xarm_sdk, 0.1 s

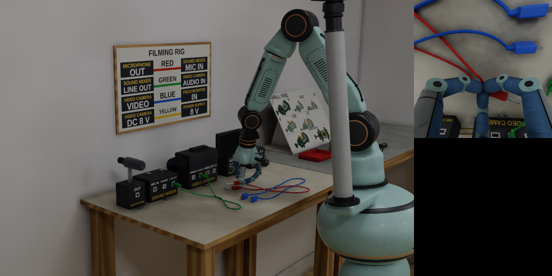R 367 68 36, 15 -11 -98, 59 81 0, 4, tips 0 -9 132, 9 5 133, -9 5 133. Base. Camera -743 1527 603, 65 -73 -21, -75 -66 0
arm.set_servo_cartesian([367.0, 67.8, 35.9, 180.0, 10.9, 144.1])
arm.set_gripper_position(25)
arm.move_thumb(0.0, -9.3, 132.4)
arm.move_index(9.4, 4.7, 132.8)
arm.move_middle(-9.2, 4.7, 132.7)
base.move(0.0, 0.0, 0.0)

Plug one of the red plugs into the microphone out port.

arm.set_servo_cartesian([368.1, 75.4, 42.9, 180.0, 10.9, 143.1])
arm.set_gripper_position(29)
arm.move_thumb(0.0, -9.8, 132.5)
arm.move_index(9.1, 6.3, 132.6)
arm.move_middle(-8.8, 5.5, 132.4)
